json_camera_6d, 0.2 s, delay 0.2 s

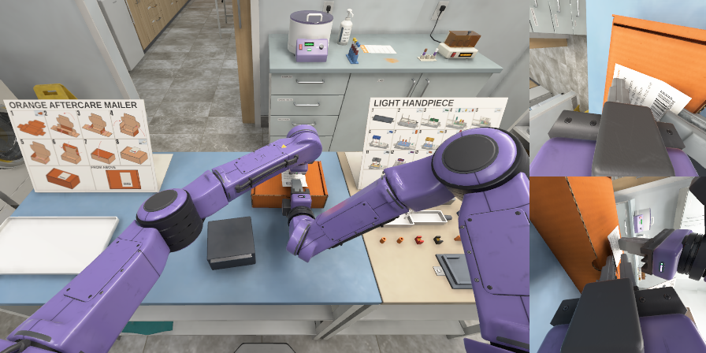R 94 28 699, 1 -58 81, 0 -81 -58, 12. L 97 -37 761, 2 19 98, -2 98 -19, 0. Base. Head 0 49. Camera 631, 0 -66 -75
{"right": {"position": [0.094, 0.028, 0.699], "rotation": [-1.000, -0.010, 0.007, 0.004, -0.814, -0.581], "gripper": 0.012}, "left": {"position": [0.097, -0.037, 0.761], "rotation": [1.000, 0.013, -0.019, -0.017, 0.981, -0.191], "gripper": 0.000}, "base": [0.000, 0.000, 0.000], "head": [0.001, 0.849]}

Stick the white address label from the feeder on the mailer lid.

{"right": {"position": [0.098, 0.059, 0.672], "rotation": [-1.000, -0.009, 0.008, 0.003, -0.828, -0.560], "gripper": 0.012}, "left": {"position": [0.097, -0.035, 0.764], "rotation": [1.000, 0.013, -0.020, -0.017, 0.980, -0.198], "gripper": 0.000}, "base": [0.000, 0.000, 0.000], "head": [0.001, 0.849]}
